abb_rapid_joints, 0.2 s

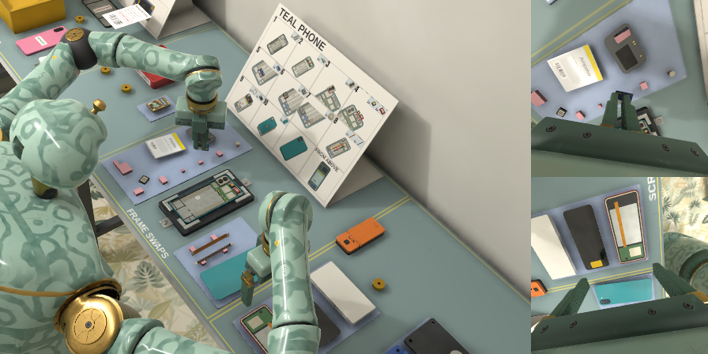R joints 139 65 -95 120 -114 126 -78, 468 -294 101, 0 1 -100, -100 1 0, 110. L joints 125 28 -92 90 -117 116 -108, 592 126 57, 0 0 -100, 75 -66 0, 8. Torso joints 117. Base. Camera -48 -757 1145, 48 48 -74, 78 -62 10
T_ROB_R: MoveAbsJ [139.2,65.3,-95.4,120.0,-114.1,126.4,-78.1], vmax, fine, tool0;
T_ROB_R: g_MoveTo 110.0;
T_ROB_L: MoveAbsJ [125.0,28.4,-92.4,89.8,-116.6,115.5,-107.9], vmax, fine, tool0;
T_ROB_L: g_MoveTo 8.3;
Set_torso [116.8];
Set_base [0.0,0.0,0.0];

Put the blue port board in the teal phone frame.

T_ROB_R: MoveAbsJ [139.2,65.4,-95.4,120.0,-114.1,126.3,-78.1], vmax, fine, tool0;
T_ROB_L: MoveAbsJ [124.5,27.2,-90.6,95.2,-115.8,115.4,-111.0], vmax, fine, tool0;
T_ROB_L: g_MoveTo 8.0;
Set_base [0.1,-0.1,0.0];
